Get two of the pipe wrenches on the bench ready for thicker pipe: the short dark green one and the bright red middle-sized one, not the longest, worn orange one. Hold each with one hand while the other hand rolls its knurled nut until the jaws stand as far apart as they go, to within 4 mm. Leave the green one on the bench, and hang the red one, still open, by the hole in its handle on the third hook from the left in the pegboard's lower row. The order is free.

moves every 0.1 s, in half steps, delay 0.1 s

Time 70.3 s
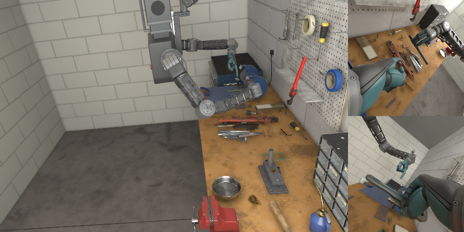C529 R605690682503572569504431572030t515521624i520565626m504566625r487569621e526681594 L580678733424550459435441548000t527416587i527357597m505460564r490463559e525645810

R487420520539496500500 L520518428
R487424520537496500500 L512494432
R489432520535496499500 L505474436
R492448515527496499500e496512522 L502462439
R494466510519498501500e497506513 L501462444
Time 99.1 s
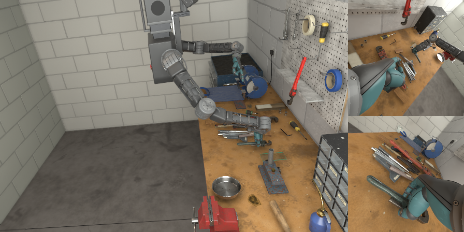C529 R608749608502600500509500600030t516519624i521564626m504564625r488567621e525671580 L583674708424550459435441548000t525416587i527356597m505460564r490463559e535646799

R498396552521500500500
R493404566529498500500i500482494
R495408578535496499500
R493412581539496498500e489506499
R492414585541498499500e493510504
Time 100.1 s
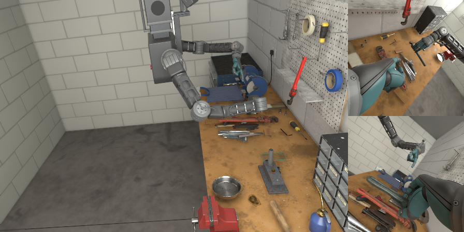C529 R604705648502583556504444582030t516519624i521563626m504564625r488566621e520675580 L583674708424550459435441548000t525416587i527356597m505460564r490463559e535646799

R492416585541498499500e501530535
R492416585541498499500e501530541
R493418587539498500500e505530548
R493420587539496500500e506528552
R493422587537496500500e507528556
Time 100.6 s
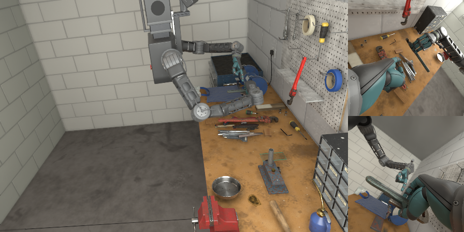C529 R602684670501559581502419559030t515519624i521563626m504564625r488566621e520683591 L583674708424550459435441548000t525416587i527356597m505460564r490463559e535646799

R494426583533498499500e509524556
R496434576525498499500e511518549
R498450561516500498500e512510536
R499466542
R500480523502500499500
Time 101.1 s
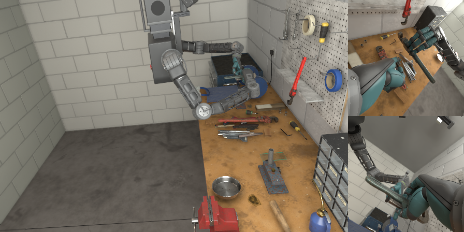C529 R601669687501542591500409542030t515518624i521562626m504563625r488566621e523686602 L583674708424550459435441548000t525416587i527356597m505460564r490463559e535646799

R500490508i499485494m500492497r500497499
R501496502
hold
hold
hold
L502506485
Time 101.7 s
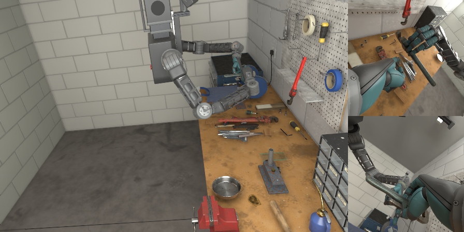C529 R601668689500543590500410543030t515518624i520562625m504563625r488566621e523686602 L583674708424550459435441548000t525416587i527356597m505460564r490463559e535646799

L504514468
L503520451
L503520449
L503520451
L505516457
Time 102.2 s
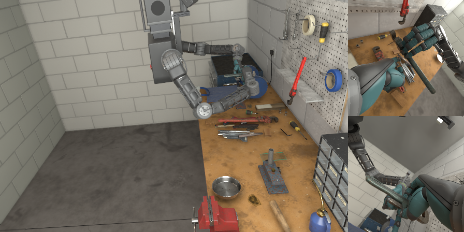C529 R601668689500543590500410543030t515518624i520562625m504563625r488566621e523686602 L583678699424550459435441548000t525416587i527356597m505460564r490463559e539649792

L502502462
L501484473
L501470496
L501460518
L501452533i503501500
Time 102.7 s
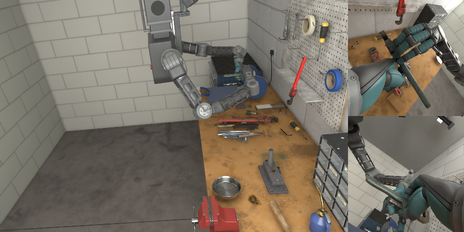C529 R601668688500542591500409542029t515519624i520563625m504564625r488566621e523686602 L583676693424550459435440547000t525416587i525356597m505460564r490463559e540648790

L502452537i505501501
L502454537i507501500
L501462535i509500500
L500494521i509500499e494490516
L500534500i507501501
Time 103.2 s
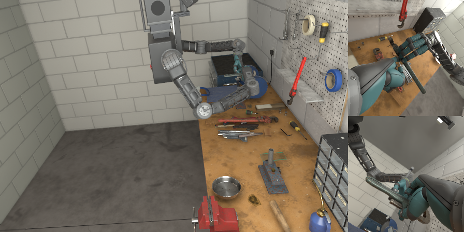C529 R601668688500543590500410543029t515519624i520563625m504563625r488566621e523686602 L584667702424550459435440547000t525416587i528357597m505460564r490463559e539644796

L499568467i504501501
L500576446i497501502
L500552454i493499500
L501522481i494498499
L502504499
